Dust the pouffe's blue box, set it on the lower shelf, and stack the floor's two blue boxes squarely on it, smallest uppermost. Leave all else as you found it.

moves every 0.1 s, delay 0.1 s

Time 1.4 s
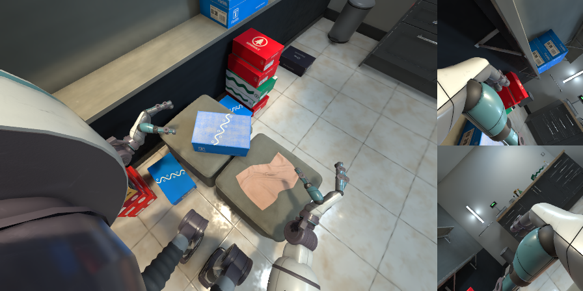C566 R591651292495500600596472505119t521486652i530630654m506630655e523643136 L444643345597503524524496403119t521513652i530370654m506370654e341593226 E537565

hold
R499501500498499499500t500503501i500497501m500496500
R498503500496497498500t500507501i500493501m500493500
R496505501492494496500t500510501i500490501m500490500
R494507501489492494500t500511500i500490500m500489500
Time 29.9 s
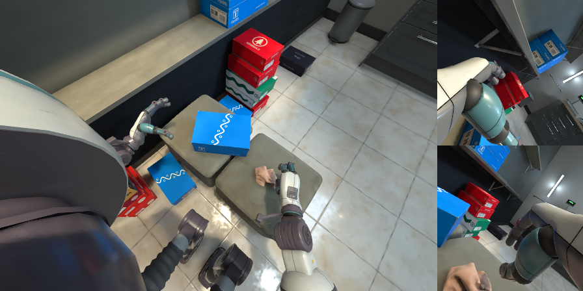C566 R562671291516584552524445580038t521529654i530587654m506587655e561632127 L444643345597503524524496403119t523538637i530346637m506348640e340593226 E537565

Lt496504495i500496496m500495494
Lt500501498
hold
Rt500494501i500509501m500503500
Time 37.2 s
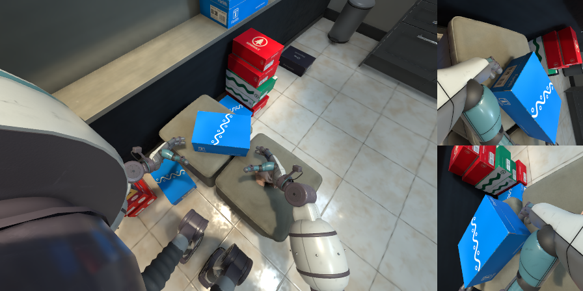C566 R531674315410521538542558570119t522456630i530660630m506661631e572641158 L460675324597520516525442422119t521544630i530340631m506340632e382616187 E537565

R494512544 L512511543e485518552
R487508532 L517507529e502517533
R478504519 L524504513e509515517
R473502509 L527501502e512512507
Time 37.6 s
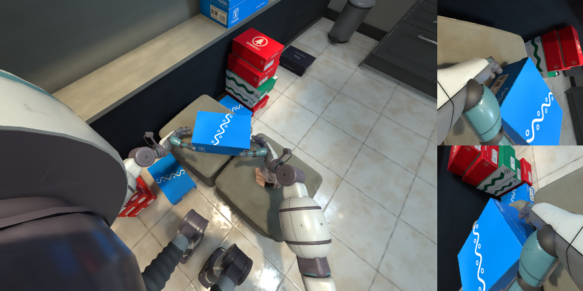C566 R526679331410520538542558570119t522456630i530660630m506661631e568645176 L467679339597521514524442422119t521544630i530340631m506340632e373623209 E537565

R473500504 L527500498e513510502
R472500503m500499501 L526499497e511508502
R470499503i500496503m500495504 L528499496i500503502e507507506
R475492502m500491506 L524492496i500507505m500508506e498503509
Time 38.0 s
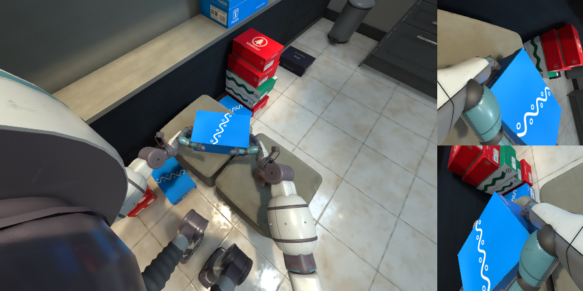C566 R519679334412524542548556567119t522456630i530666625m506668626e560648178 L475679339595524518529444423119t521544630i530333625m506332626e379628210 E537565

R481484501i500490508m500488509 L520483497i500511508e489499514
R490477497501495505500i501487510m501485510 L523476497499508495500i500514511m501513509
R499476491501497505500i502485512m502482512 L531474495500511494500i501516512m501515510
R511478485502500506500i502483513m502480513 L543477492500514494500i501518513m501517511
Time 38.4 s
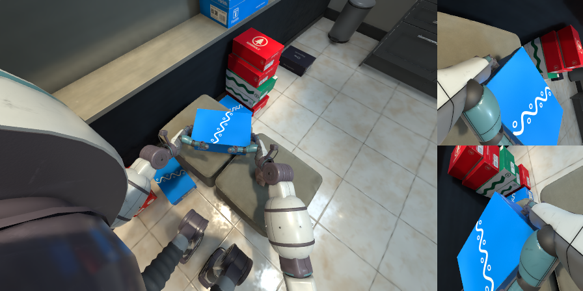C566 R519673332415526545551556565119t522456630i528668623m504671624e556649176 L478673338595527519531443424119t521544630i529331623m505329624e385629205 E537565

R519480481502502506500i502481513m502478513 L552480489500516494500i501520514m502519512
R523481478502503506500i502481513m502477513 L558479488500518494500i501521514m502521512
R523481478502503506500i502480512m502477512e516491474 L560479487500519494500i501522514m502523513
R522481479503502506500i502481512m502476512 L561480486500520494500i501522514m502523512
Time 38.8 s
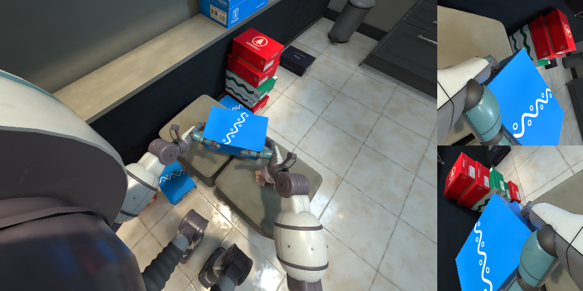C566 R535665324423527557561556556119t522456630i529664627m505666628e555648164 L494666335596527507522443421119t521544630i529335626m505333627e388633210 E537565

R522480481503502506500i502481511m502476511 L562481485499520493500i501523514m502524512
R522480482503502506500i502481511 L563480485498520493500i501522513m501523512
R521480483504502507500i502481511m502476511 L564479484498520493500i501522512m501523511
R521480484505501507500 L564480483498521493500i501521512m501523511
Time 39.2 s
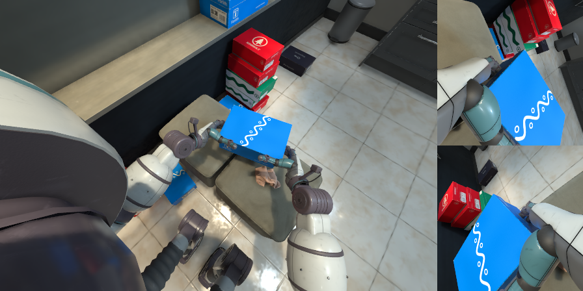C566 R553658314433528569570556545119t522456630i530661629m506663629e554645152 L513658332596527493510443418119t521544630i530339629m506337630e393639222 E537565

R520480486505501506500m502476511 L563481482498521493500
R518481488505501506500i502482511 L561482481498520493500
R514483491505499506500i502482511m502476511 L557483481497519493500m501522510
R508485496505497506500e523490491 L548487482496518494500
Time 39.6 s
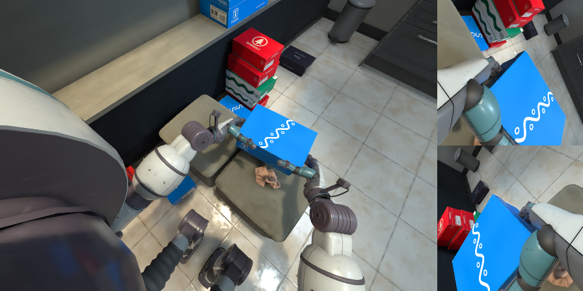C566 R569652304445528579576556533119t522456630i530660630m506662630e551643142 L533651329594528479498444417119t521544630i530341631m506339631e401645236 E537565

R500489501505495506500 L538491484496516494500
R492492506m501476510 L527495485
Li500518510
hold
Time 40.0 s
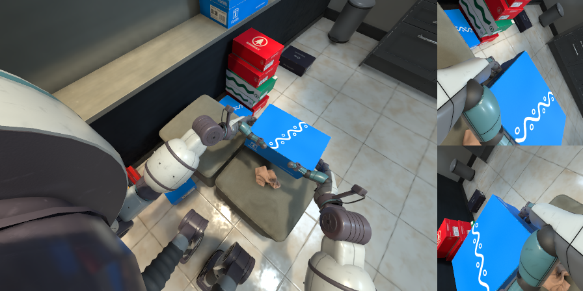C566 R575649301450528582578556528119t522456630i530659630m506661631e550641139 L541649327592528473493444418119t521544630i530341631m506339631e407648244 E537565

Rm501476510
B499500500
Ri501483510 B493500500
Li500517510 B481500500
Rm501475510 L514497485m500522509 B466500500
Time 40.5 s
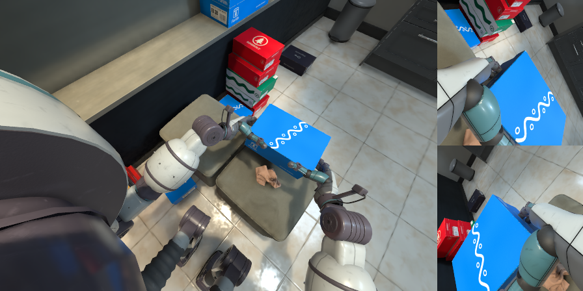C566 R575649301450528582578557528119t522456630i530659631m506661631e551641139 L541649327592528473493444418119t521544630i530341631m506339631e407648244 E537565

Li499517510 B453500500
Ri501484510 B444500500
L514498485496510493500i500517510 B439500500
L515499486 B438500500
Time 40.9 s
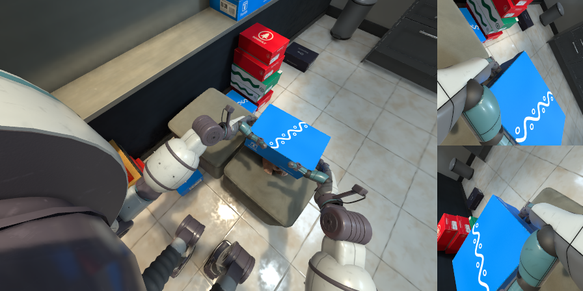C566 R575649301450528582578556528119t522456630i530659631m506661631e553641142 L541648328592528473493444417119t521544630i529341631m505339631e409648247 E537565

Lm502523510 B439500500
B444500500
B453500500
B465500500
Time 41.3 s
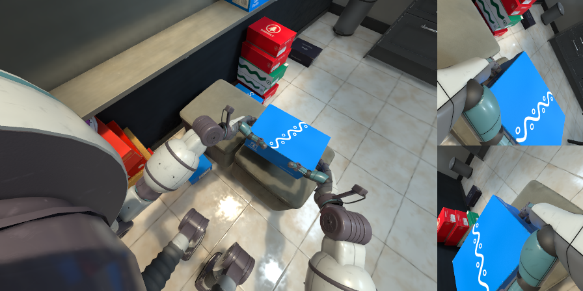C566 R576648301450528582578556528119t522456630i530659631m506661631e553642142 L541648328592528473493445417119t521544630i529341631m505339631e409648247 E537565

Rm501475510 Li501516509m503523509 B478500500
hold
Li501516509 B500497504
Ri501485509 Li501516509 B502493511
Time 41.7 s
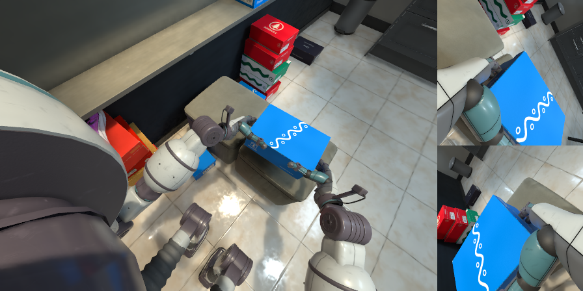C566 R576648301450528582578556528119t522456630i530659631m505661631e551642140 L541648328592528474493445417119t521544630i530341631m506340631e407648244 E537565

Rm502475510 B501488518
B501483525
B502478532
Li500515509m502523510 B502474538
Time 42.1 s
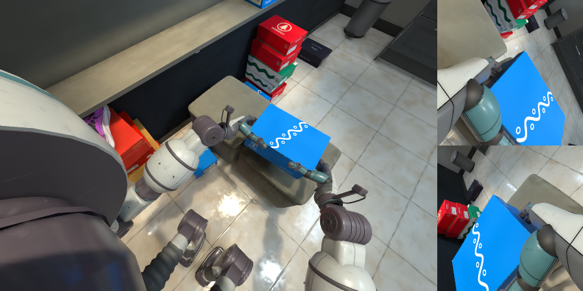C566 R576649301450528582578556528119t522456630i530659631m505661631e549642139 L541648328592528473493445417119t521544630i530341631m506340631e407648246 E537565

Ri502485509 B503471543
Rm502474510 B504469547
Li500515508 B504466551
R483498511506490505500 Lm502523510 B504464554
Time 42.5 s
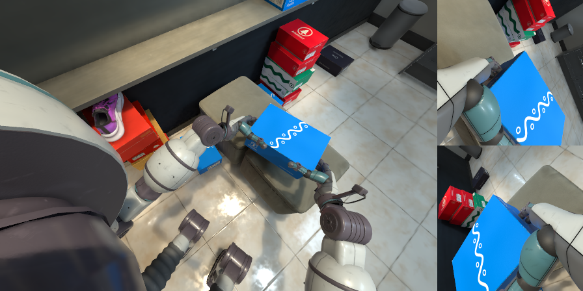C566 R575649301450528582578556528119t522456630i530659631m506661631e548642139 L541648328592528473493445417119t521544630i530341631m506339631e406648246 E537565

B505462556
B505462557
Ri502486508 Li500514508 B505462557
B505463556
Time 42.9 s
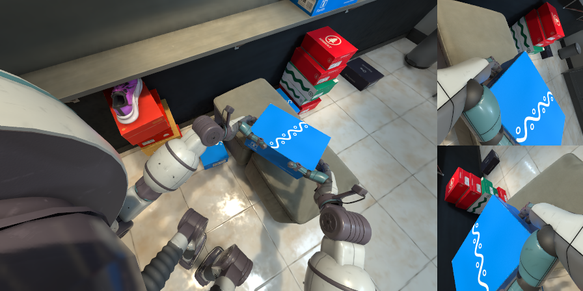C566 R575649301450528582578556528119t522456630i530659631m506661631e547642139 L541648328592528473493445417119t521544630i530341631m506340631e406648247 E537565

Li499514508 B505464554
Ri501486508 B504466551
B504468547
Ri501487508 B503472543
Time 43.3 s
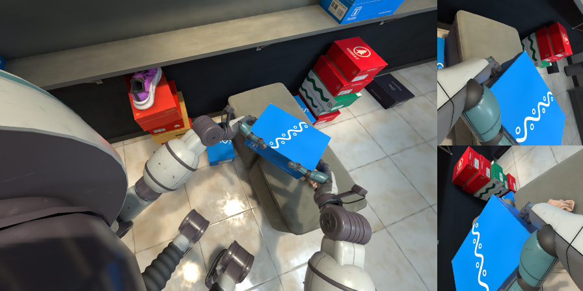C566 R575649301450528582578556528119t522456630i530659631m506661631e547642139 L541648328592528473493445417119t521544630i530341631m506339631e406648246 E537565

Li499513508 B503475538
Li499513507 B502479532
B502483525
Lm502523510 B501488517
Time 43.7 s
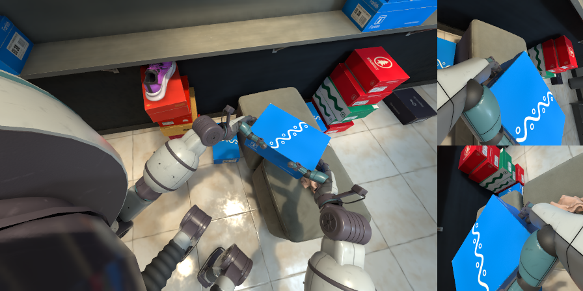C566 R575649301450528582578556528119t522456630i530659631m506661631e549642139 L541648328592528473493445417119t521544630i530341631m506339631e406648245 E537565

B501493510
hold
Ri501488508 B500500501
Li500513507 B500499501
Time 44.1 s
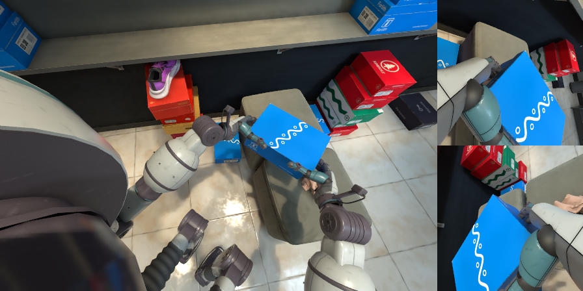C566 R575649301450528582578556528119t522456630i530659631m506661631e550642139 L541648328592528473493444417119t521544630i530341631m506339631e407648244 E537565

Li500512507 B500498503
B500497504
B500497505
Ri501488507 Lm502524510 B500496505
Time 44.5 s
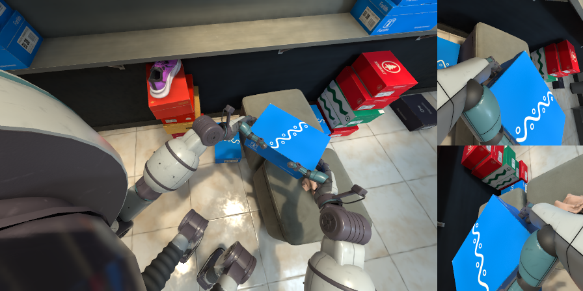C566 R575649301450528582578556528119t522456630i530660631m506661631e550642139 L541648328592528473493444417119t521544630i530341630m506339631e407648245 E537565

B500496506
B500495507
B501495508
Rm502473510 B501494509
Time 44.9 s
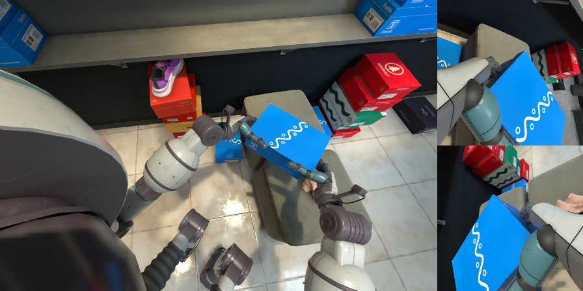C566 R575649301450528582578556528119t522456630i530659631m506661631e550642139 L541648328592528473493444417119t521544630i530341630m506339631e407648245 E537565

B501493510
B500493511
Li499511508 B500493511
B501492512
